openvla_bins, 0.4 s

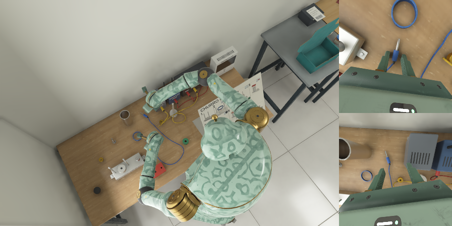R -113 -37 1637, -17 17 97, 66 -71 24, 59. L -113 190 1671, -17 23 96, 57 -77 29, 31. Base. Camera 1624, -5 -38 -92

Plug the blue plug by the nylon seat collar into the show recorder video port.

128 128 128 128 128 128 138 128 128 128 128 128 128 0 128 128 128
